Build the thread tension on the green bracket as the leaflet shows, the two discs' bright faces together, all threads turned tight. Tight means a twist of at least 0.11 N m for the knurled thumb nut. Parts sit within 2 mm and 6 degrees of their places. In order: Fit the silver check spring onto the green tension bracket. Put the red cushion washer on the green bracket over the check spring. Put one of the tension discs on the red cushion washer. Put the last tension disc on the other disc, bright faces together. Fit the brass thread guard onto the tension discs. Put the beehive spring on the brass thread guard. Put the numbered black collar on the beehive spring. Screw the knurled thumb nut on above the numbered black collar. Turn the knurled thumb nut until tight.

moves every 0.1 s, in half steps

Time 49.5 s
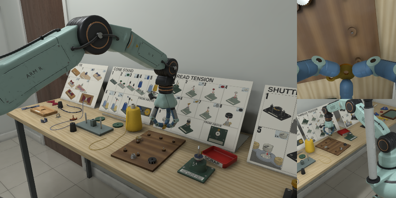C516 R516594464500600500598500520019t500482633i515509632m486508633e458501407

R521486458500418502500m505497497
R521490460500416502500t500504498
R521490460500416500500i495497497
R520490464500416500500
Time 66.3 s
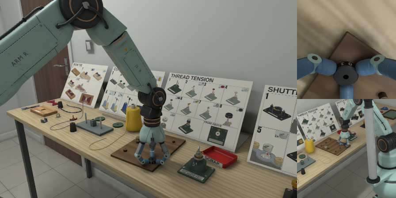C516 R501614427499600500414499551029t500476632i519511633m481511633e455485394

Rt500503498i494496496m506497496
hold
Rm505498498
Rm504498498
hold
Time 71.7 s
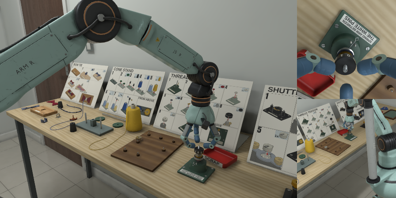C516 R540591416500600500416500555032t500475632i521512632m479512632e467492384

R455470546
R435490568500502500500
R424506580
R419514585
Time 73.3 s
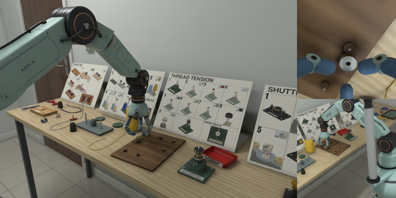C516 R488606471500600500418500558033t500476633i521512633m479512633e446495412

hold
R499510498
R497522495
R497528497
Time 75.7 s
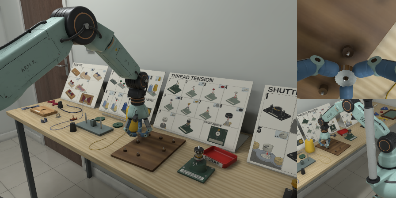C516 R487608470500600500418500557022t500480632i516509632m483509632e446494412

R541430459500486500500
R561442439500476500500
R575460424500466500500
R583472418498460500500
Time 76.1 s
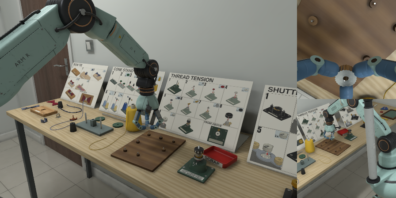C516 R499594458500600501409500542022t500480632i516509632m483509632e449487403

R585474416498456500500
R583474416500456500500
R583474416500456500500
R586474414500456500500
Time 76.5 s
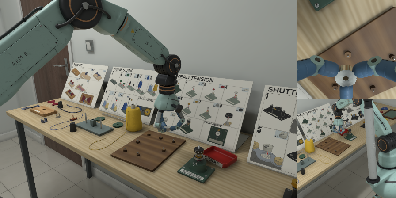C516 R518588439500600501401500510022t500480632i516509632m483509632e456485394

R583480416498460500500
R581488417498468500500
R577494423500476500500
R561498439500488500500
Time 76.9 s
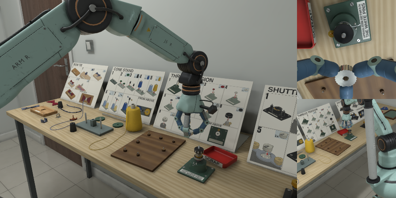C516 R533585423500600500401500487022t500480632i516509632m483509632e464489386

R541500459
R521500481
hold
R500500500
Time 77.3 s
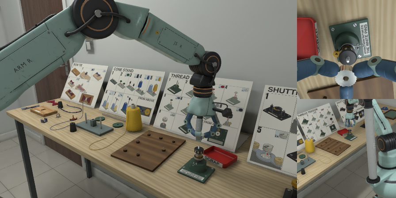C516 R541585416500600500401500484022t500480632i516509632m483509632e467491384

hold
R500502500
R496516499
R494530499
R496528499i495496497m506497496
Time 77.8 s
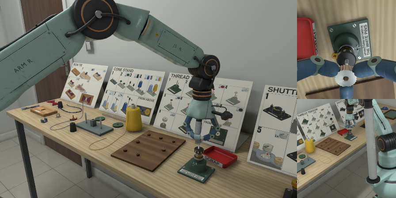C516 R541587416500600500401500484022t500480632i516509632m483509632e467492384

R498518500
R500514500
R500512500
R500508500
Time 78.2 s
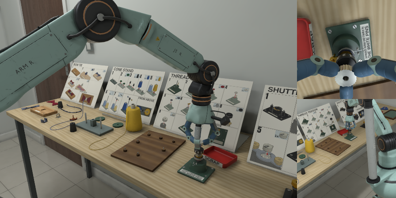C516 R540592416500600500401500484022t500480632i516509632m484509631e468493384

R500506500
R500506500
R500504500
R500502500
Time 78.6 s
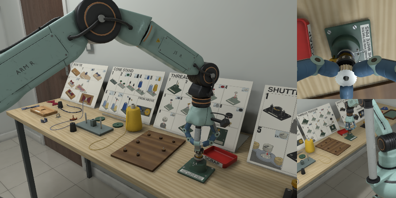C516 R540593415500600500401500484022t500480632i516509632m484509631e468494384

hold
hold
R500500500500550500500
R500500502500600500500
R501500502498616500500
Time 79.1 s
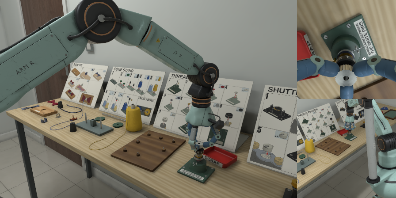C516 R540593416500600500402500521022t500480632i516508632m484510631e468494384

R501500502498616500500
R501500502500620498500
R501500502500620498500
R502500500500620500500
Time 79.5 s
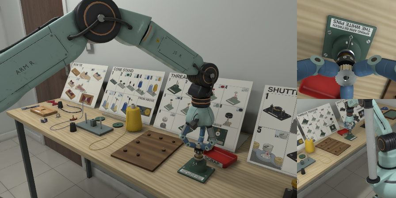C516 R541593416501600500454500589022t500480632i517508632m484510631e468494385

R502500500500622500500
R502500500500618500500i493498497m504497498
R502500500500618500500
R502502500500618500500
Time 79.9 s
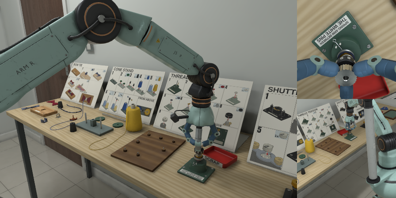C516 R541593416500600500541500591022t500480632i516509632m484509632e468494385

R502502500498618500500
R502500500498620500500
R502500499500622500500
R502500499500618500500
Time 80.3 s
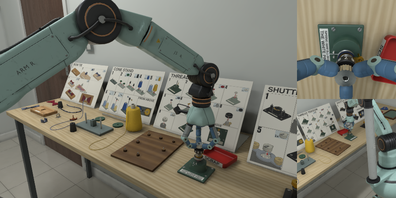C516 R541593416500600500593500536022t500480632i516509632m483509632e469494385

R502502499500620500500
R500502498500618498500
R500500498499620498500
R500502498498622500500
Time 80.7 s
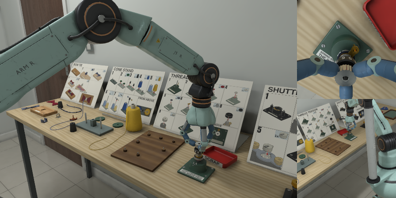C516 R541593415501600500580499441022t500480632i515509632m483509632e468494385

R500502498500622500500
R500500500500620500500
R498500500500620500500
R498502500500618500500
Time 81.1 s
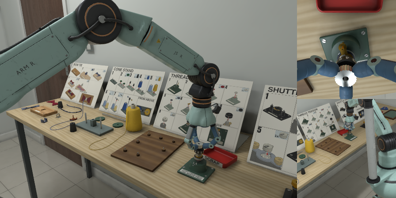C516 R541593415500600500503500400022t500480632i515509632m483509632e469494384

R498502500500620500500
R500502500498622500500
R500502502498614500500t500503498i496497497
R500502502498570500500t500501499i499499499m502499499
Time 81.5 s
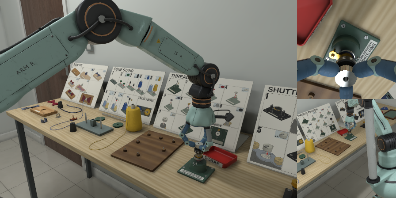C516 R541594415500600500425500434022t500480631i516509632m483509632e469494384

R500500500500524500500t500499500i501500500m499500500
Rt500497500i502502500m497501500
R500502500t500495500i503502500m496502500
hold
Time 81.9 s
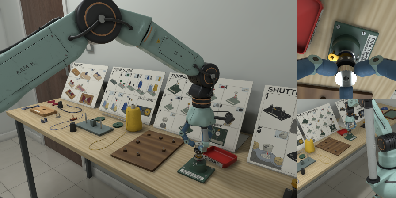C516 R540594415500600500418500442028t500477631i518510632m481511632e469494384

Rt500498500i503502500
Rt500500501
Rt500500501m499501500
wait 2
R500500500500452500500
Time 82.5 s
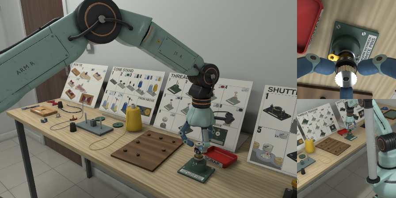C516 R540594415500600500419500442033t500475632i521512632m478512632e469494384

R500500500500402500500
R502498500500382500500
R502498500502378500500
R500500500502382500500
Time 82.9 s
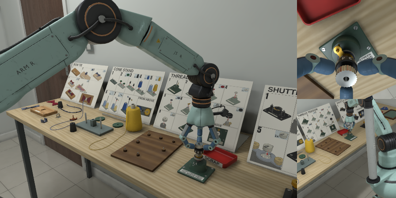C516 R541593416500600500486500401033t500475632i521512632m478512632e468494384

R500500500500382500500
R500500500500378500500
R502500500500378502500
R502500500500382502500
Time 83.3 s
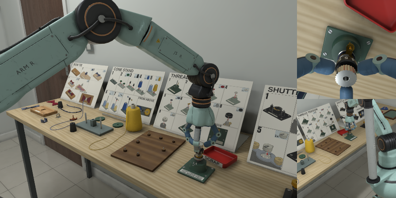C516 R541593415500600500569500428033t500475632i521512632m478512632e469494385

R500500500502382500500
R500500500502382500500
R500500500500380500500
R500500502500380500500
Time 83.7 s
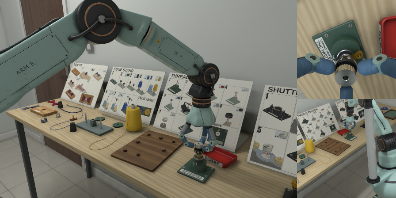C516 R541594415501600500600500508033t500475632i521512632m478512632e468494385

R500500502500380502500
R500500500500380502500
R500500500502382500500
R500498500502380500500
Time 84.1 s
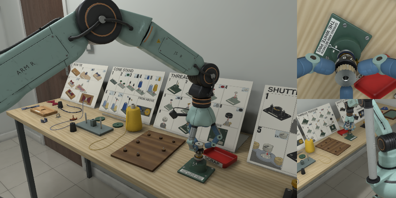C516 R541594416500600500565500576034t500475632i521512632m478512632e469494385

R500500500500378500500
R500500500500382500500
R498500500500380500500
R498500500500380500500
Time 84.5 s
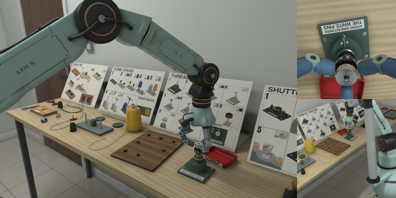C516 R541593416500600500469500595034t500475632i521512632m478512632e468494384

R500500500500382500500
R500500500500380502500
R500500500500380502500
R500500500500382500500
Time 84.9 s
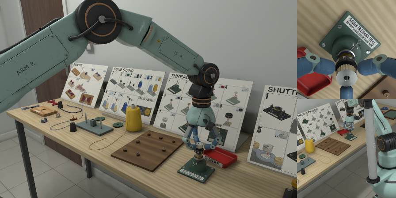C516 R541593416500600500406500535034t500475632i521512632m478512632e469494385

R500500500502390500500t500507500i496497500m505497500
R500498500502430500500t500501500i500499500m501500500
Rt500503499i497498499m503498499
R500500500500496500500t500503500i496498500m504498500
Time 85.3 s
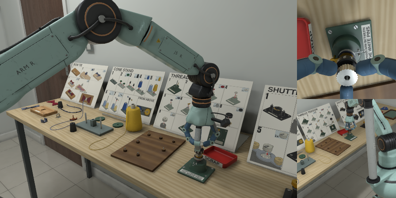C516 R541593416500600500401500483028t500478632i519511632m481511632e468494384

Ri496498501
Rt500503501i501501501m503498501
Rt500500499i499500499m501500499
Rt500502498i495498497m503498497
Ri494497497m504497497
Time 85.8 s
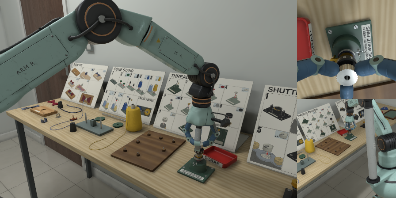C516 R541593416500600500402500483023t500481632i518510632m483510632e468494385

hold
Rm504498498
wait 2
R500500500498550500500
R500500500498600500500
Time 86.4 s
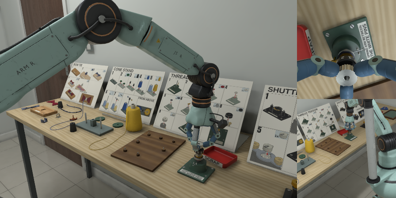C516 R541593416500600500400500497022t500481632i517510632m484510632e468494385

R500500500500618498500
R500500500500620498500t500503498i495497497m505497497
R500500500500618500500i494496496
R500500500500620500500t500504498
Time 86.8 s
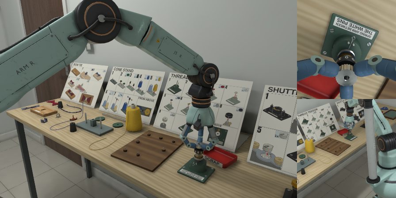C516 R541593416500600500444500583022t500481632i517509632m484509632e468494384

R500500500500622500500m505497497
R500500500500618500500
R500500500498618500500
R500500500498620500500
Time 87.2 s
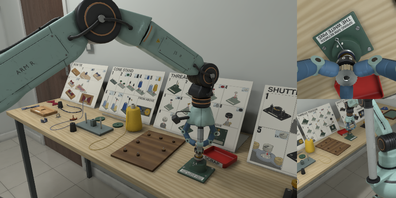C516 R541593416501600500530500595022t500481632i517509631m484509632e468494385

R500500500500618500500
R500500500500620500500
R500500500500622500500
R500500500500622500500
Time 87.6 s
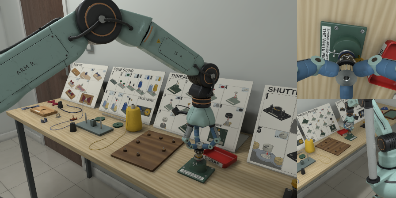C516 R541594415500600500593500536022t500481632i517509631m484509632e469494385

R500500500500620498500
R500500500499620498500
R500500502500622500500
R500500502500620500500
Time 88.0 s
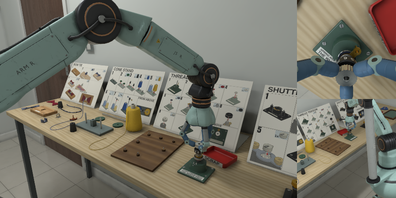C516 R541594415500600500586500449022t500481632i517509631m484509632e468494385

R502500500500620500500
R502500500498620500500
R500500500498622500500
R500500500499620498500
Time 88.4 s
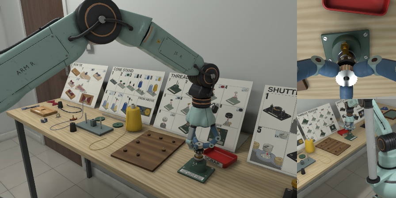C516 R541594415500600500515500401022t500481632i517509631m484509632e469494385

R502500500500618498500
R502500500500620500500
R502500500500622500500
R500500500498612500500t500503499i496498498m504497498
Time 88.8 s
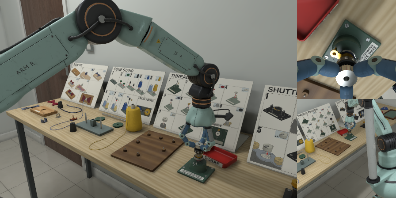C516 R541594416500600500432500427022t500481632i516509631m484509632e469494384

R500500500498570500500t500501499i498499499m502499499
R502500500500526500500t500499500i501500500m499500500
Rt500497500i503501500m497502500
Rt500495500i503502500m496502500
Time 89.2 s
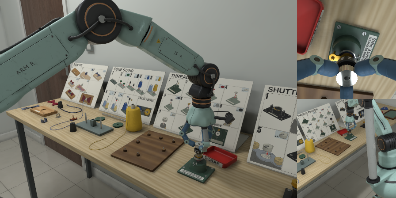C516 R541594416500600500418500443026t500479632i519510632m481511632e469494384

hold
hold
Ri501501500
hold
Rt500499501i501501501
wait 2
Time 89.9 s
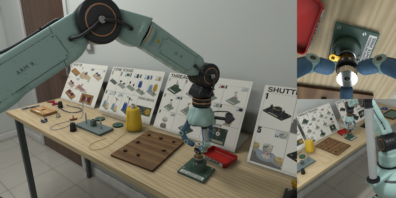C516 R541594416500600500418500442033t500475633i521512633m479512632e469494384

R500500500500450500500
R500500500500400500500m499501501
R500500500500380500500
R500500500500378500500
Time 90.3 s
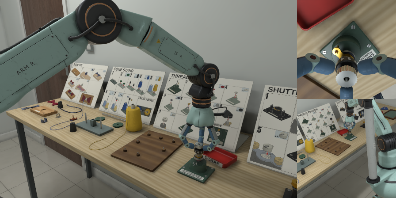C516 R541594416500600500475500403034t500475633i521512633m478513633e469494385

R500500500500380500500
R500500500502382500500
R500500500501380502500
R500500500500380502500
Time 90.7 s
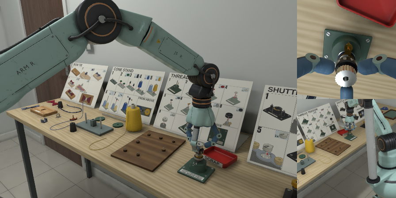C516 R541594416500600500560500420034t500475633i521512633m478513633e469494385

R500500500500378500500
R500500500502380500500
R500500500502380500500
R500500500500378500500
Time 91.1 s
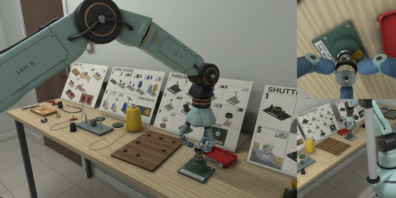C516 R541594416500600500599500486034t500475633i521512633m478513633e469494384

R500500500500380500500
R500500500500378502500
R500500500500382502500
R500500500500382500500
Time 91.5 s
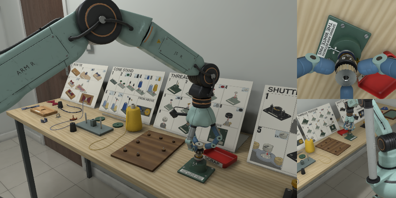C516 R541594416500600500564500577034t500475633i521512633m478513633e469494385

R500500500502382500500
R500500500502382500500
R500500500500380500500
R500500500500380500500
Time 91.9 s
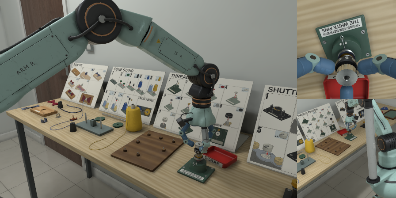C516 R541594416500600500481500598034t500475633i521512633m478513633e469494385

R500500500500382500500
R500500500500378500500
R500500500500378500500
R500500500500382500500
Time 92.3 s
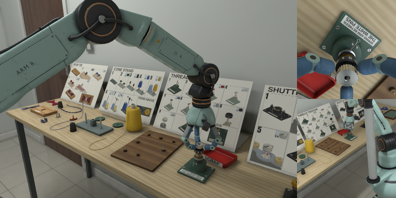C516 R541594416500600500416500555034t500475633i521512633m478513633e469494385

R500500500500382500500
R500500500500388500500t500507500i495497500m505497500
R500500500500430500500t500502499i498499499m502499499
R500500500500474500500t500503498i496497497m505497497
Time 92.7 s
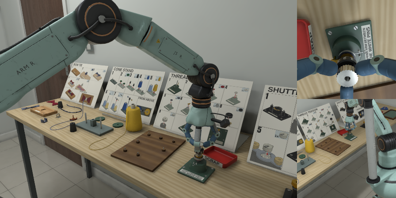C516 R541594416501600500401501483027t500478632i519511632m481511632e468494385

Rt500503500i496497500m504497500
Ri499499501
Rt500503501i501501501m498501501
Rt500499500i498499499m501499499
Rt500501498i495497497m505497497
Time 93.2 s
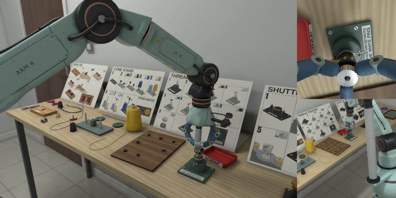C516 R541594416501600500401500483023t500481632i517510632m483510632e468494385

Rt500503497i492495495m508496495
Ri493496497m506496497
Ri494497497m506497497
hold
Ri493497496m507497496
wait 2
R500500500500550500500i493496496
R500500500500600500500m507496496
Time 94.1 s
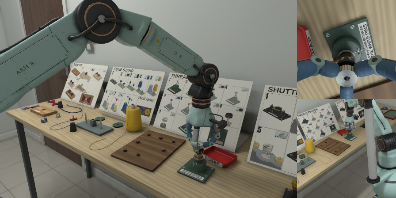C516 R541594416501600500400501508022t500481631i517509632m484509632e468494385

R500500500500618500500
R500500500500620500500m506496496
R500500500500620500500
R500500500500620500500
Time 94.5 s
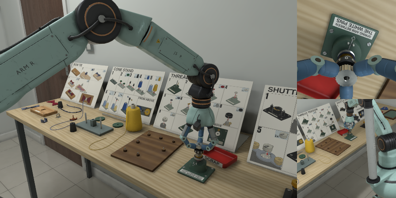C516 R541594416500600500435500576022t500481632i517509632m484509632e468494385

R500500500500618500500
R500500500498618500500
R500500500498622500500
R500500500500620500500
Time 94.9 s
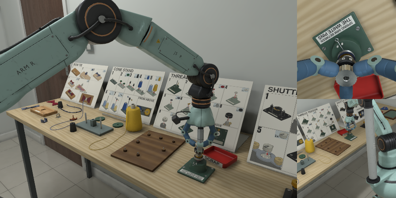C516 R541594416500600500530500595022t500481632i517508632m484509632e468494385

R500500500500620500500
R500500500500620500500
R500500500500620500500
R500500500500620500500
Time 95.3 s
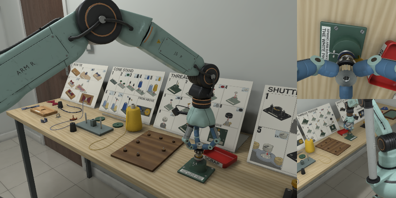C516 R541594416500600500593500536022t500481632i517508632m484509632e469494385

R500500500498620500500
R500500500498620500500
R500500500499620498500
R500500500500620498500
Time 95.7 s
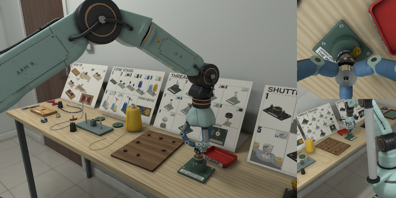C516 R541594415500600500587500450022t500481632i516508632m484509632e469494385

R500500502500620498500
R500500500500620500500
R500500500500622500500
R500500502498620500500
